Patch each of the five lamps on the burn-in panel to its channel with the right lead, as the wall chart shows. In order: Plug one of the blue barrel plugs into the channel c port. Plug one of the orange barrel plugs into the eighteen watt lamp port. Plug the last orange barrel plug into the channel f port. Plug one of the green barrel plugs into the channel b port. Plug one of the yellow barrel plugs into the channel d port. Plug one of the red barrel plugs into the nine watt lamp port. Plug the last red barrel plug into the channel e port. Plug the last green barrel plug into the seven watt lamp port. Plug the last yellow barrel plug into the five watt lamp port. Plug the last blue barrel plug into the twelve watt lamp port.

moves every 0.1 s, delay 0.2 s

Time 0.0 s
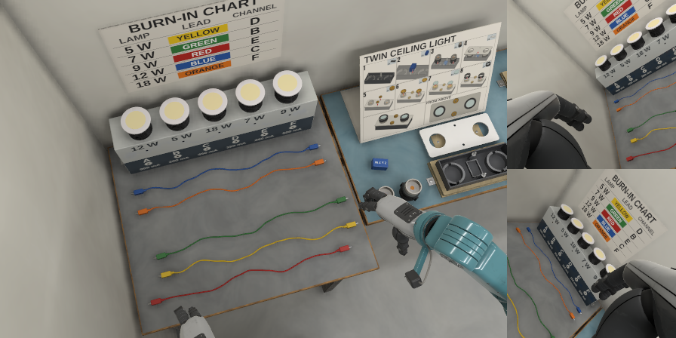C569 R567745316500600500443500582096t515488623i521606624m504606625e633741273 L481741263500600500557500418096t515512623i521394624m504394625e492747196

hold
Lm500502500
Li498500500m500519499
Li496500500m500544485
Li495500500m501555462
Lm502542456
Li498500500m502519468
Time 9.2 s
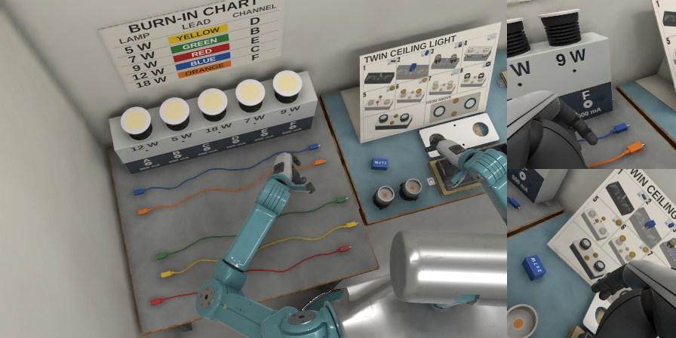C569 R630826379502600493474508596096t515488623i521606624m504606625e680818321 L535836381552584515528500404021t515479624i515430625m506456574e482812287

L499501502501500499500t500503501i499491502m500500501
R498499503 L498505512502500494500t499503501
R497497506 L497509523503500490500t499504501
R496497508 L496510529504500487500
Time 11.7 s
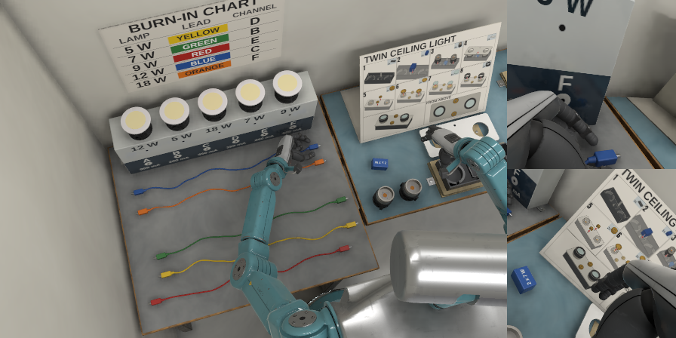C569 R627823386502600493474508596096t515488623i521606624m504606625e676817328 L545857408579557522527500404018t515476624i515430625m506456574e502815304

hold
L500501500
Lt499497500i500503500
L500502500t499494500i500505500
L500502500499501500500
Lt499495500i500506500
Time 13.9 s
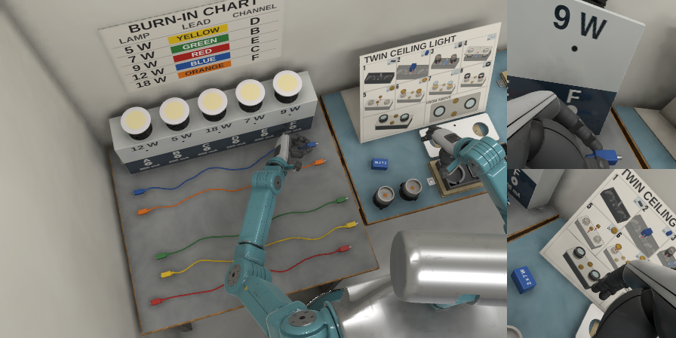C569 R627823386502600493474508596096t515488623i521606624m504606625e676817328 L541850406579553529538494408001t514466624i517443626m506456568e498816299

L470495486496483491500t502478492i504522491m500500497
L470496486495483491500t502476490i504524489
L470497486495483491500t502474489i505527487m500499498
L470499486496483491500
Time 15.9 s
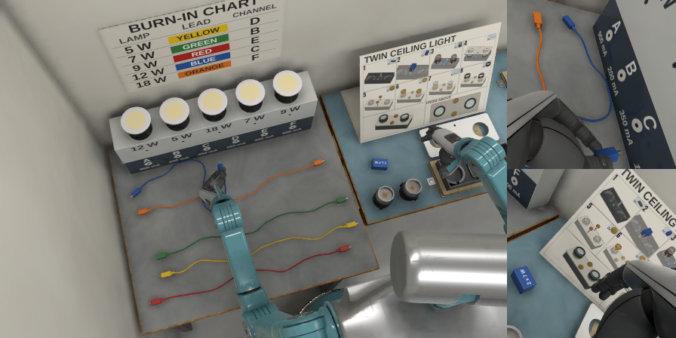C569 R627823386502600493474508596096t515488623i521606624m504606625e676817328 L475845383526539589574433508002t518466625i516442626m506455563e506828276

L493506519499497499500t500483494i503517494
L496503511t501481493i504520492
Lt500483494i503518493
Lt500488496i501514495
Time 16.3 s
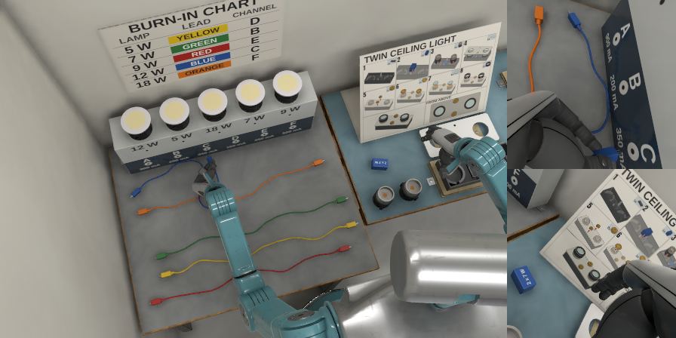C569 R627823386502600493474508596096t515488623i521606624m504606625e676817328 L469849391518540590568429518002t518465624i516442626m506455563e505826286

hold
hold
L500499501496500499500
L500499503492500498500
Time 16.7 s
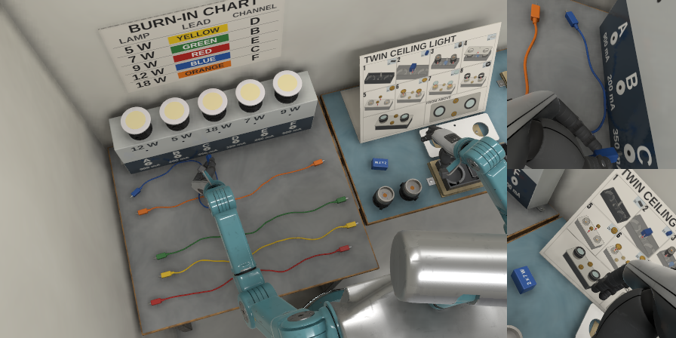C569 R627823386502600493474508596096t515488623i521606624m504606625e676817328 L469849391517540590568429518002t517466624i516442626m506455563e505825287

L499499506
L499500506497501499500
L499500505
L498499505500500500500
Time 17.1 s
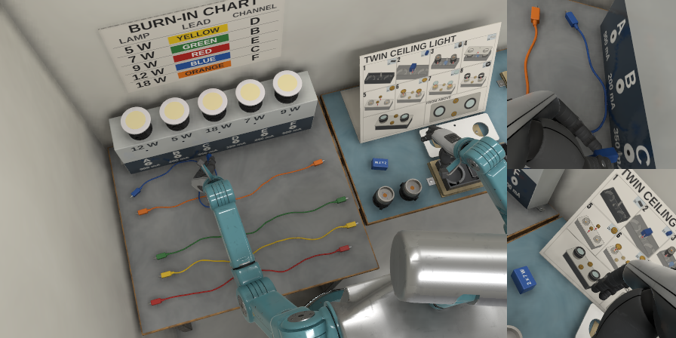C569 R627823386502600493474508596096t515488623i521606624m504606625e676817328 L469849393518546587567429523002t517466624i516442626m506455563e504823290

L498499506
L499500505
L500500503t501486496
Lt502483494i503517493
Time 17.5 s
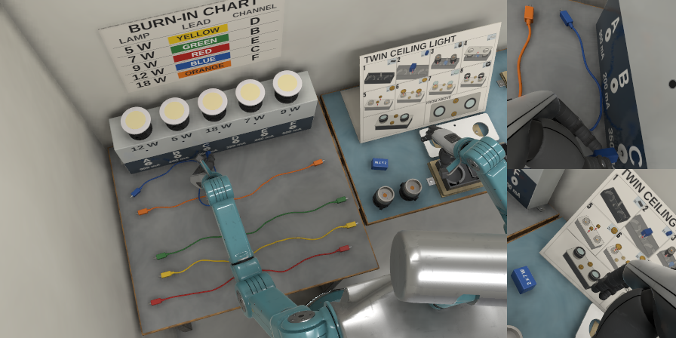C569 R627823386502600493474508596096t515488623i521606624m504606625e676817328 L468849395519547586567429524002t516466624i516442626m506455563e504822293

Lt502481493i503520492
Lt503478492i504522491
L500500502t503475490i505525489
L500500504t503474489i505526488
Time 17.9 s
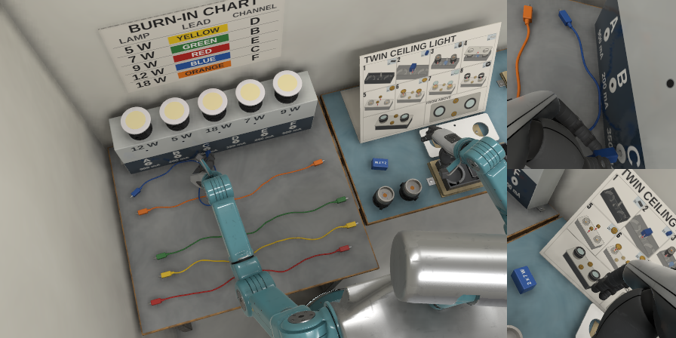C569 R627823386502600493474508596096t515488623i521606624m504606625e676817328 L468849395519547586567429524001t516465624i516442626m506455563e504822293

L500499506
L500498507e495497504
L500498508e493496503
L500498508
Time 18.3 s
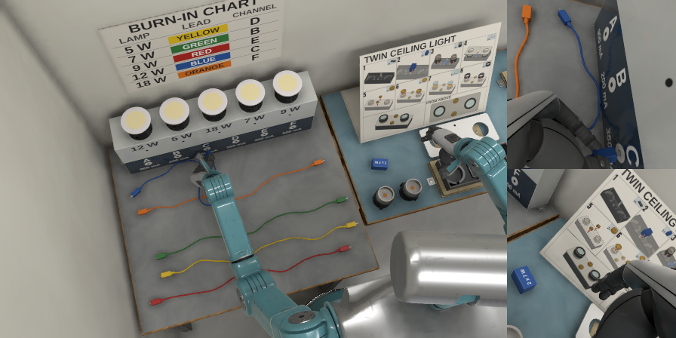C569 R627823386502600493474508596096t515488623i521606624m504606625e676817328 L468849396519547586567429524001t515464624i516442626m506455563e504822294

hold
L500499507
L499499507
L499500507t506476490i505527487
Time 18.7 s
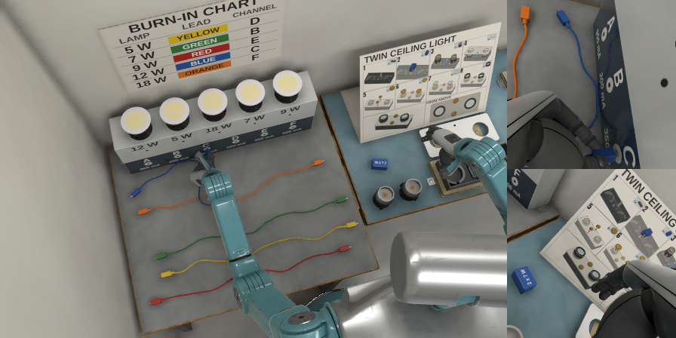C569 R627823386502600493474507596096t515488623i521606624m504606625e676817328 L468849396518547586567430525001t515464624i516442626m506455563e502821294

L500500507
L500500504
L500499501
L500499501
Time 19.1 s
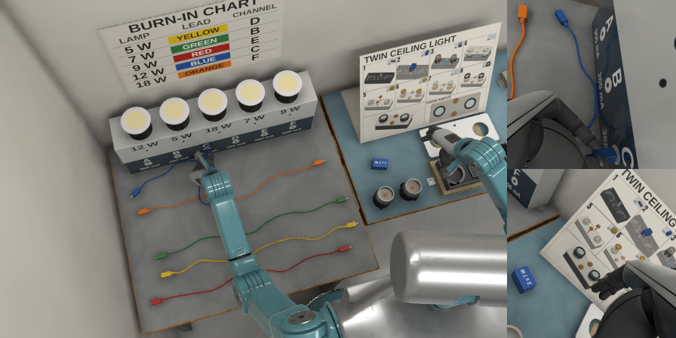C569 R627823386502600493474508596096t515488623i521606624m504606625e676817328 L468849397519547586567429524001t515464624i516442626m506455563e502820295

hold
hold
Lt502487496i502514495
L500500502t499500500i500500501
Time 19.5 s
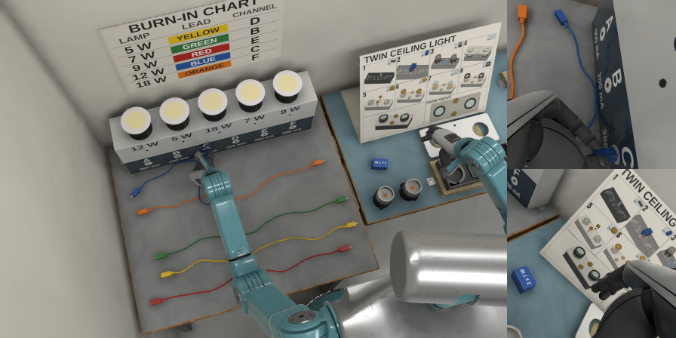C569 R627823386502600493474508596096t515488623i521606624m504606625e676817328 L468849397519547586567429524001t516464624i516442626m506455563e502821295

Lt500501500i500499500
L500499500t500501500i500499500
L499494489500501500500t501502500i500499499
L497488477501502501500t501503500i500498499
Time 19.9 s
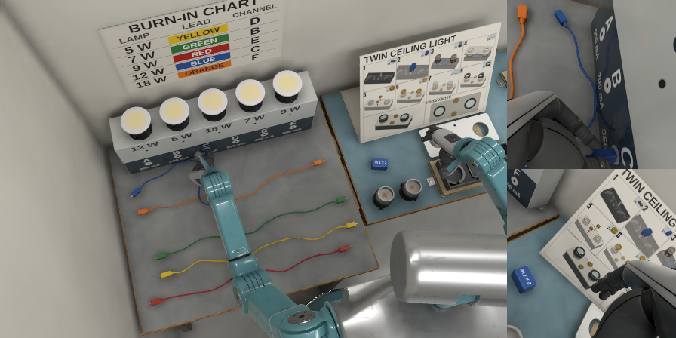C569 R627823386502600493474508596096t515488623i521606624m504606625e676817328 L467849397519547586567429524004t515466624i516440627m506455563e502821295

L497486471503508504500t500508500i499492499m500501504
L500487471504514507500t500509500i500490499
L507488474505516508500i499493500m500501508
L515489479506517508500i500497500m500500505e490503464
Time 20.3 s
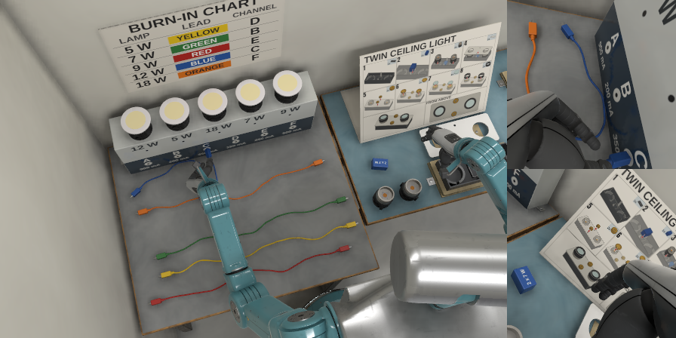C569 R627823386502600493474508596096t515488623i521606624m504606625e676817328 L467844388524545586571432516011t516471624i515435625m506456565e500823287

L522494489506517508500t500501500m500500506e493501472
L527498497505517507500m500500502e497501481
L530500503505517507500m500500502e499501488
L530501505505516508500m500500502e498500491
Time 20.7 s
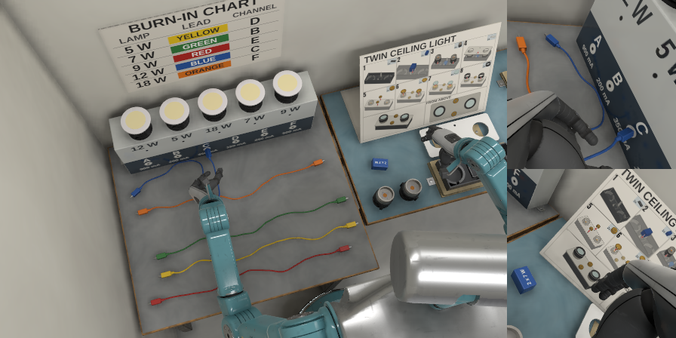C569 R627823386502600493474508596096t515488623i521606624m504606625e676817328 L474840380539542582580441492018t516476624i515430625m506456572e496825272

L530502505505516508500
L531502505506517507500
L531501506506517507500
L530501506505516508500
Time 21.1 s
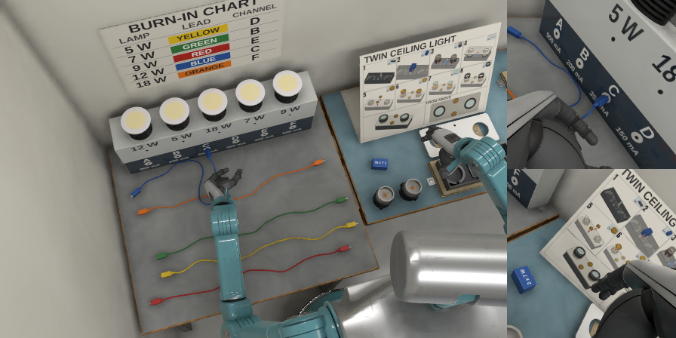C569 R627823386502600493474508596096t515488623i521606624m504606625e676817328 L488841382553542574582451469018t516476624i515430625m507457574e495825268

L530501506505516508500
L530501506506517508500
L530501506506517508500
L530500506505516507500
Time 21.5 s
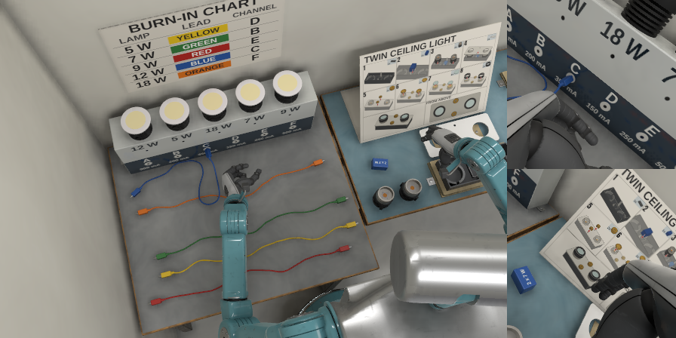C569 R627823386502600493474508596096t515488623i521606624m504606625e676817328 L502841384565543563576464446018t516476624i515430625m507457574e494824268

L531500506505516507500
L531501506505517508500
L530501505505517508500
L531500506505517508500
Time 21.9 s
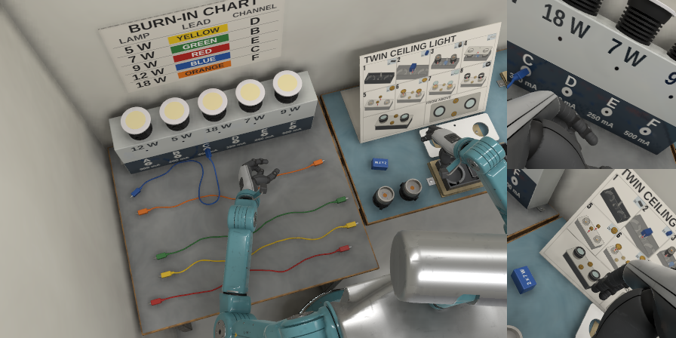C569 R627823386502600493474508596096t515488623i521606624m504606625e676817328 L515841386574546549564477426018t516476624i515430625m507457574e491823271

L531501506505516508500
L530503507506516507500
L528509508506516507500
L526513509505516507500
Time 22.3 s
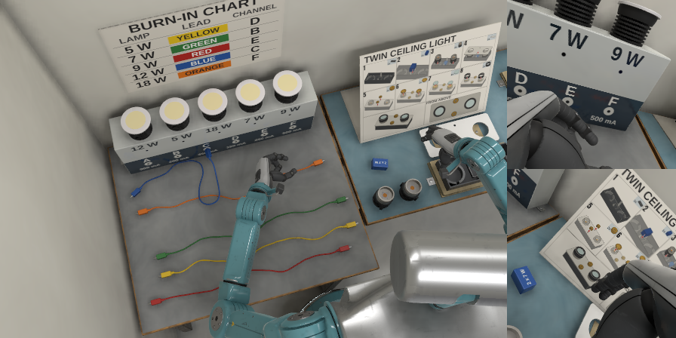C569 R627823386502600493474508596096t515488623i521606624m504606625e676817328 L529842387578552535546491412018t516476624i515430625m507457574e489820277

L521518508503511505500
L515519506501505503500
L509513503
hold
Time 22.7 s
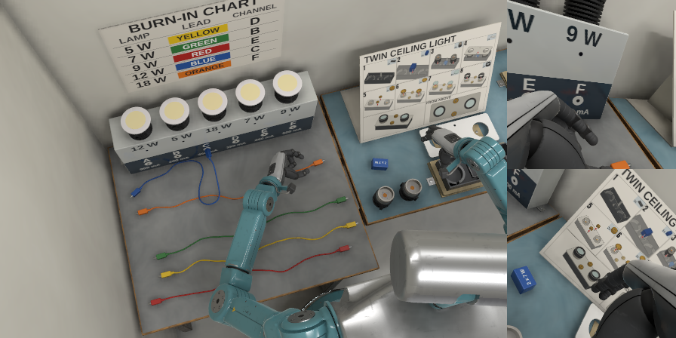C569 R627823386502600493474508596096t515488623i521606624m504606625e676817328 L539849390579557523528499404018t516476624i515430625m507457574e489818285

hold
hold
L508505504500497500500
L516511508500494500500
L518514508500494500500
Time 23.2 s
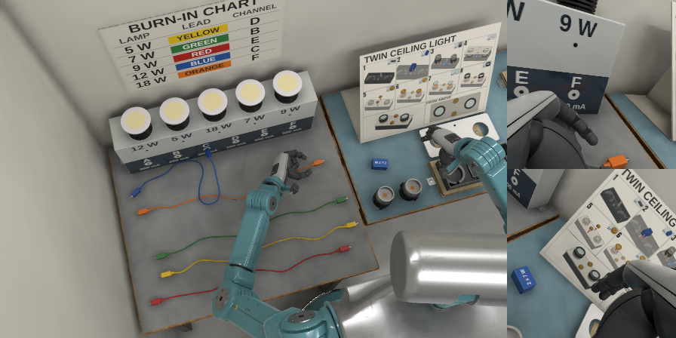C569 R627823386502600493474508596096t515488623i521606624m504606625e676817328 L540851391579558523528500404018t516476624i515430625m507457574e491818287

L514515507501495500500
L509513505
L506511503500499500500
L503507502
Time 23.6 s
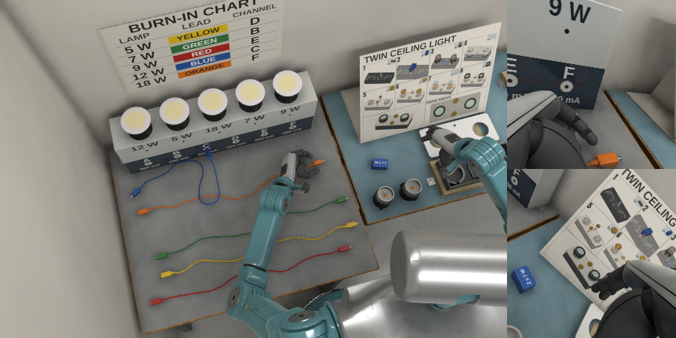C569 R627823386502600493474508596096t515488623i521606624m504606625e676817328 L547856394577557529535500406018t516476624i515430625m507457574e500823288

hold
Lt499500500
hold
Lt498497500i499502500
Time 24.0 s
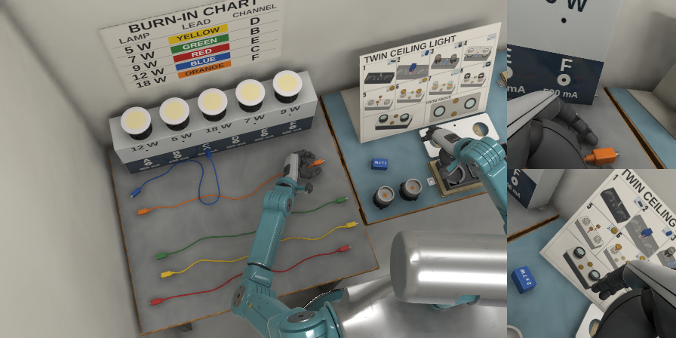C569 R627823386502600493474508596096t515488623i521606624m504606625e676817328 L548859395577557530536500407018t516476624i516430625m507457574e502823289

Lt499495500i500504500
L500503500
Lt499495500i500505500
Lt499495500i500505500
Lt499495500i500505500
Lt499495500i500506500
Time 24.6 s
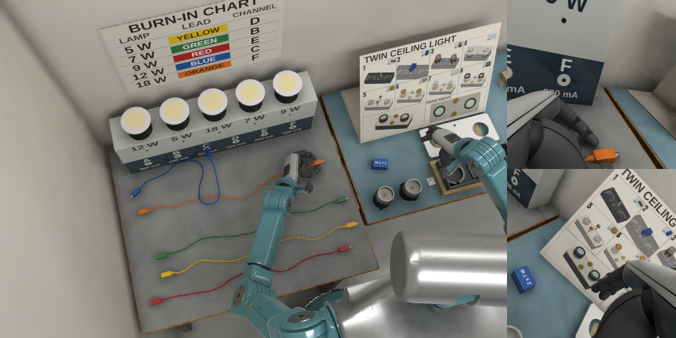C569 R627823386502600493474508596096t515488623i521606624m504606625e676817328 L548859395577557530536500407012t517473625i516433626m507457574e502823289

Lt499495500i500507500
Lt498495500i500507500
Lt498494499i500508499
Lt499498499i500505499
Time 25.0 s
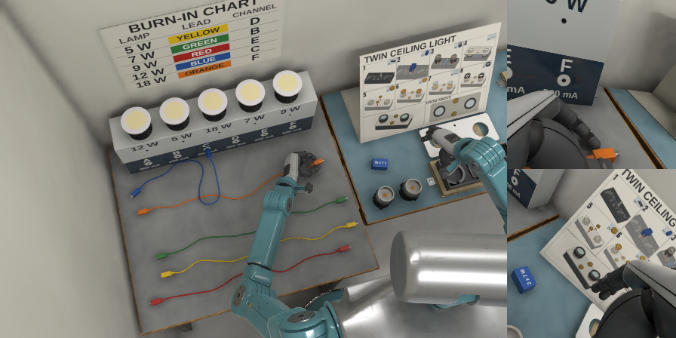C569 R627823386502600493474508596096t515488623i521606624m504606625e676817328 L548859395577557530536501407005t517467625i516437626m507457574e502823289

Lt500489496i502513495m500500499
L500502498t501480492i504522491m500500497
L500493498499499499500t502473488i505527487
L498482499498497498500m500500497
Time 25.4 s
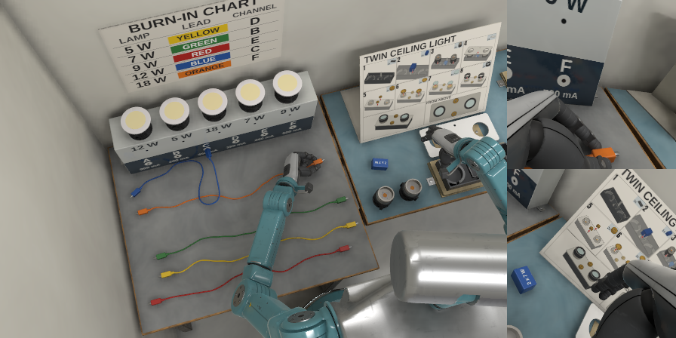C569 R627823386502600493474508596096t515488623i521606624m504606625e676817328 L548859395577557530536501407002t516466625i516441626m507457574e502823289

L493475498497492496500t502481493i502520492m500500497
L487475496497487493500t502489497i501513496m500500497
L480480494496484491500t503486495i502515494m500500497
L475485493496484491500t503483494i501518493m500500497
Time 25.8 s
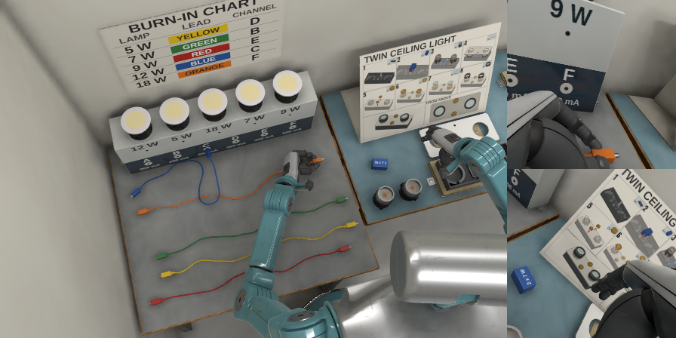C569 R627823386502600493474508596096t515488623i521606624m504606625e676817328 L547852395577555533541497409000t515464624i517442626m507456570e504825286

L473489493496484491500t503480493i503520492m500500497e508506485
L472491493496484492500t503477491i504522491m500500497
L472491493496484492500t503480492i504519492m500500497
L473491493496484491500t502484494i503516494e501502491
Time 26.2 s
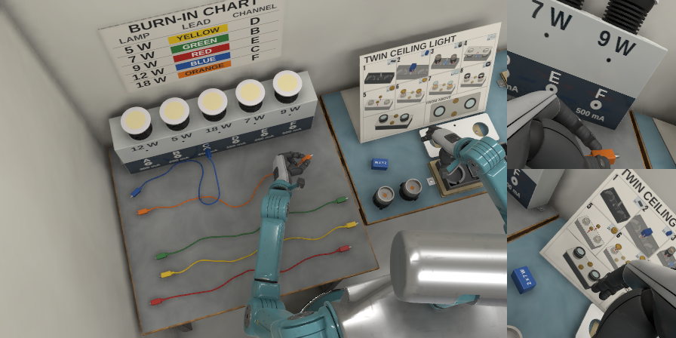C569 R627823386502600493474508596096t515488623i521606624m504606625e676817328 L537845393574548547560485422000t516464624i516443625m507456566e508828278

L473490493496484491500t502486496i502514495m500499498
L472490493496485492500t502489496i499513495e498500494
L473490493496485491500t503486495i501514494e497500496
L473491493495484491500t502487496i501512496e499500498
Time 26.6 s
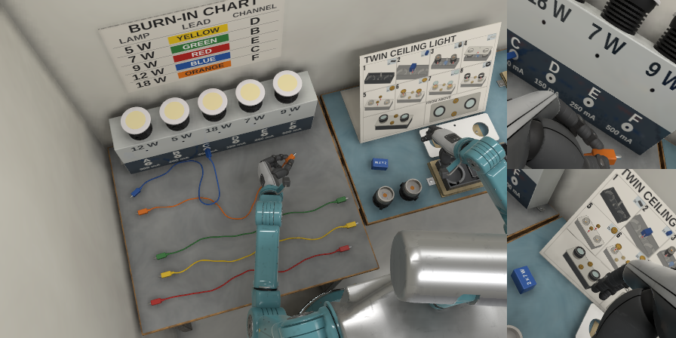C569 R627823386502600493474508596096t515488623i521606624m504606625e676817328 L525841390567542561574472439000t515464624i517443626m507456563e510830274

L473491493495484491500t501488496i501511496e496499499
L473490494496484492500t501487496i502512496e495499501
L473489494496485492500t501489496i502512496e500500503
L473490494496485492500e503500505
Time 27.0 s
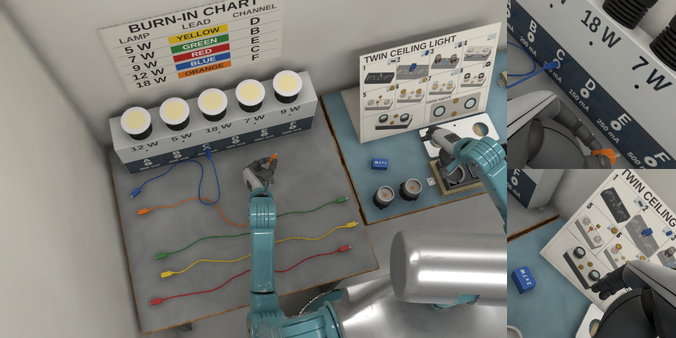C569 R627823386502600493474508596096t515488623i521606624m504606625e676817328 L513837388557539573581458460000t517464624i516442626m507455563e509830273

L474490494496484491500e499498506
L474490494496484491500e492497507
L473489494496484492500e493497509
L473490495495484492500t501486495i502513495e498497513
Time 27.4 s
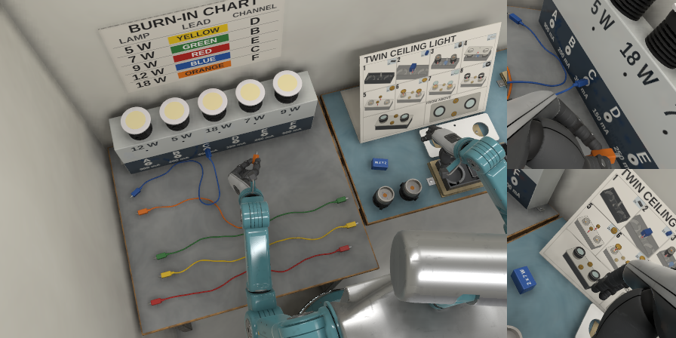C569 R627823386502600493474508596096t515488623i521606624m504606625e676817328 L500832386543537582582446481001t517465624i516442626m507455563e508829274

L473490499495484491500t501487496i502512496e500496519
L475491505496485491500t501486495i502513495e493492522
L479494514496487493500t501487496i502512496e487489524
L483496520497490495500e491488527
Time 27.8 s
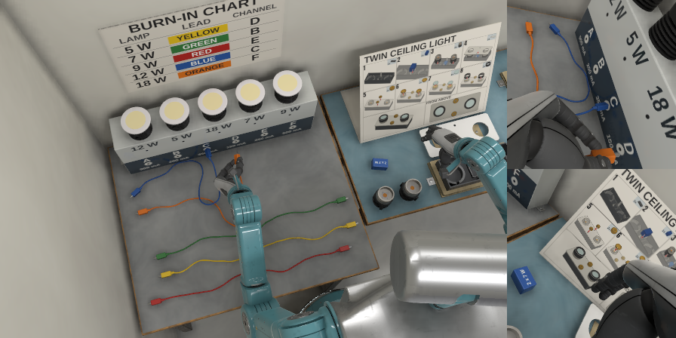C569 R627823386502600493474508596096t515488623i521606624m504606625e676817328 L488828384528538588576435504001t517465624i516442626m507455563e507828280

L489498521498494497500e497490524
L494499519
L497500511
hold
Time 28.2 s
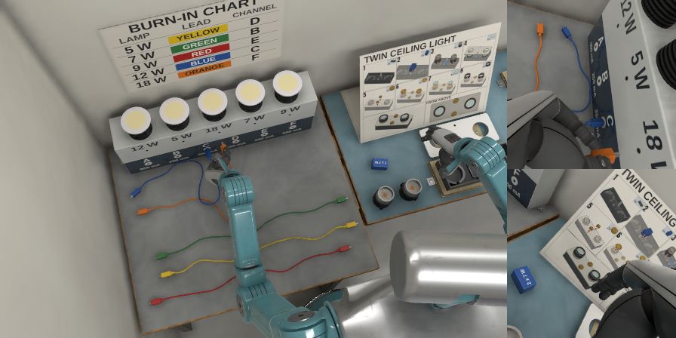C569 R627823386502600493474508596096t515488623i521606624m504606625e676817328 L480826392518540590568429518001t517465624i516442626m507455563e503823291

hold
hold
L499499504497500499500
L498499507495500499500
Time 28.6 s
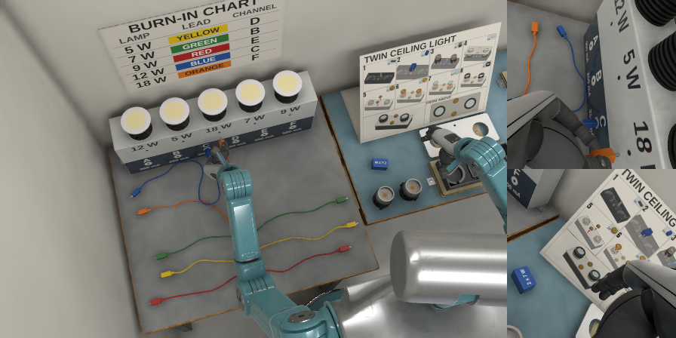C569 R627823386502600493474508596096t515488623i521606624m504606625e676817328 L480826394518540590568429518001t517465624i516442626m507455563e503822293

L498499508496500499500
L499500506
L499500505
L498500505
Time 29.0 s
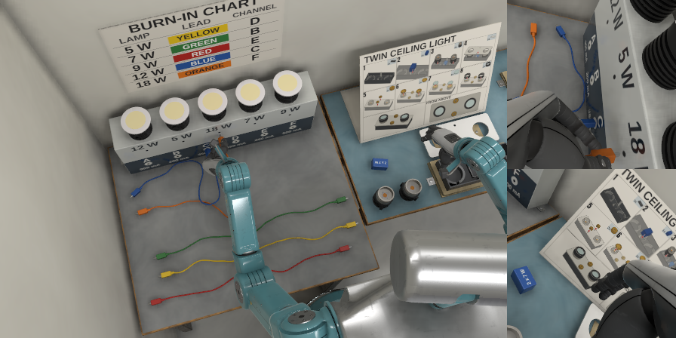C569 R627823386502600493474508596096t515488623i521606624m504606625e676817328 L479826397518545588567429522001t517465624i516442626m507455563e503820297

L499499506
L499499505
Lt501486496i502514495
L500500503t502484495i503517494
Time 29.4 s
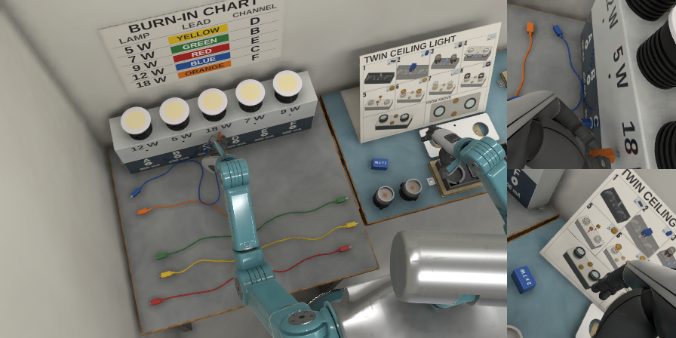C569 R627823386502600493474508596096t515488623i521606624m504606625e676817328 L479826399518545588567429522001t516465624i516441626m507455563e503819299

Lt502481493i503519492
Lt503479492i504521491
Lt503476491i504524490
Lt504474489i505526488
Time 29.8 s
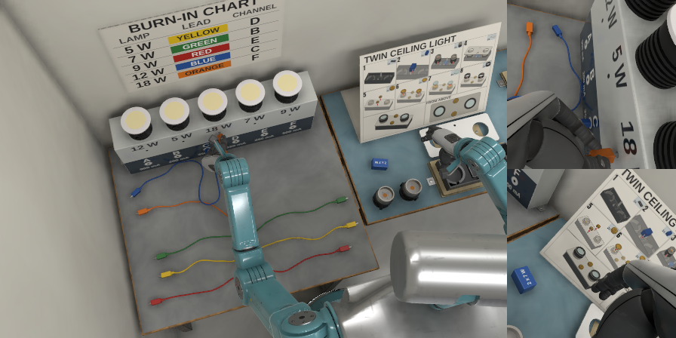C569 R627823386502600493474508596096t515488623i521606624m504606625e676817328 L479826399518545588567429522001t516465624i516442626m507455563e503818299

L500499504
L501498507
L501498508e496496505
L501498508e494495504
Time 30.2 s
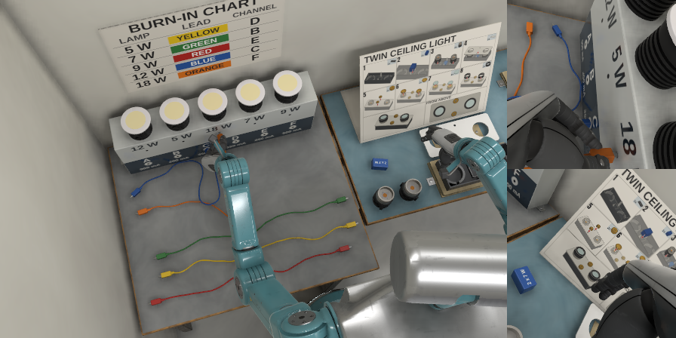C569 R627823386502600493474508596096t515488623i521606624m504606625e676817328 L478826400518545587567429522000t515464624i516441626m507455563e503818300

L500498508e496495504
L501499509e499496505
L500499508501500500500
L499500507
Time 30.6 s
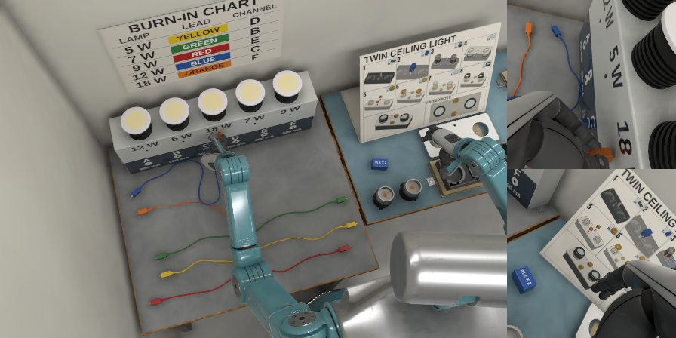C569 R627823386502600493474507596096t515488623i521606624m504606625e676817328 L478825400518545587567430523000t515463624i516441626m507455563e501817300

L500500505
L500502505
L500502503
L500501501
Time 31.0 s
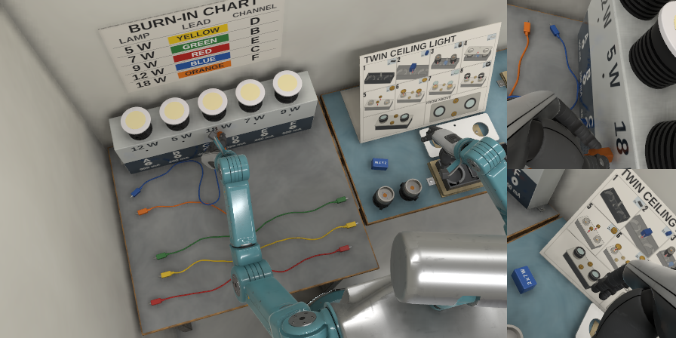C569 R627823386502600493474507596096t515488623i521606624m504606625e676817328 L478825401518545587567430523000t515463624i516441626m507455563e501817301

hold
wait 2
Lt502487496i502514495
Lt499500500i500501500
L500501503t500501500i500499500
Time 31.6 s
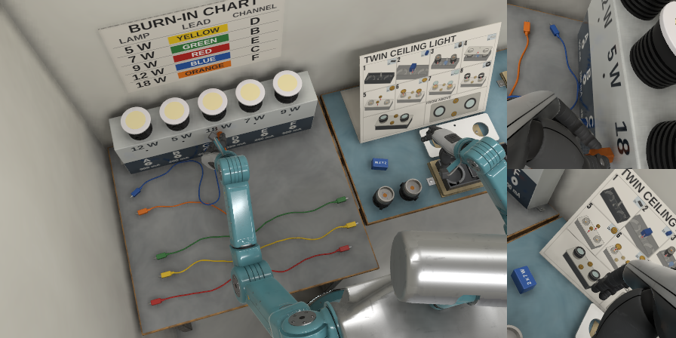C569 R627823386502600493474508596096t515488623i521606624m504606625e676817328 L478826401518545588567429523001t516464624i516441626m507455563e501817300

L500500501t500501500i500498500
L499495490499501501500t501501500i500498500
L497489477498502502500t501502500i500498500
L497487475496507505500t500508500i499493499m500501504
L499488480492511508500t500510500i500491499
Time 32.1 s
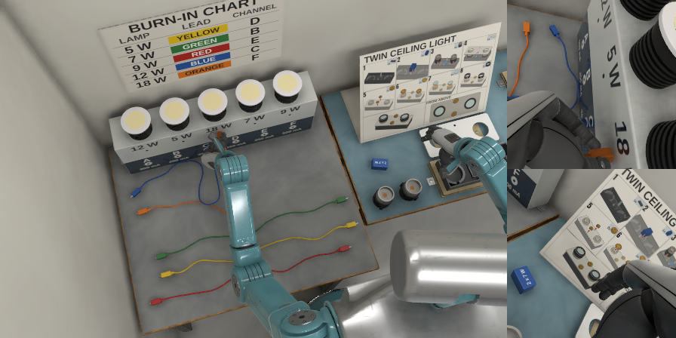C569 R627823386502600493474508596096t515488623i521606624m504606625e676817328 L478825400518545587568430523004t515466624i515438626m507455563e501817300

L500490483490513510500i500493500m500501508
L500491483490513511500t500504500i500497500
L498492483490513511500m499500506
L495494484490513511500m500500502e479491492
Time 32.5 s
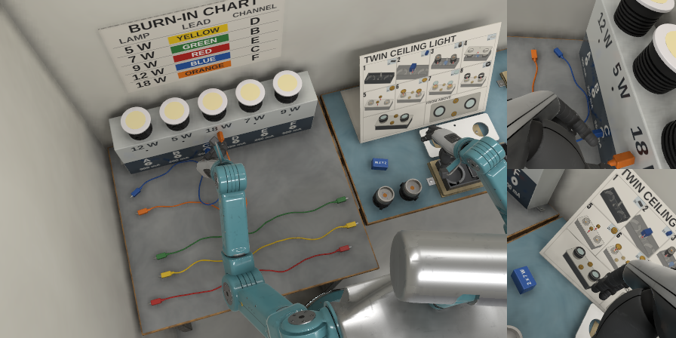C569 R627823386502600493474508596096t515488623i521606624m504606625e676817328 L477820390524556580578440519016t516475624i515430625m507456567e495817295

L490498486490514510500m500500502e478490490
L486502488490514510500m500500502e480490491
L484504491491513510500e482489492
L483506493491513511500
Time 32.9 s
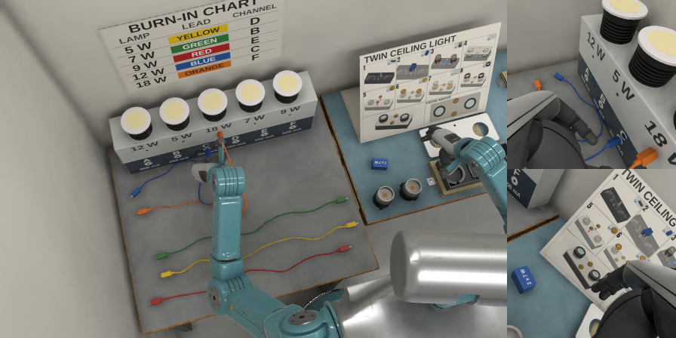C569 R627823386502600493474508596096t515488623i521606624m504606625e676817328 L475818383527570566589456510018t515476624i515430625m507457572e486813292

L482506494490513511500
L483507494490513510500
L483506494491513510500
L483506494491513511500
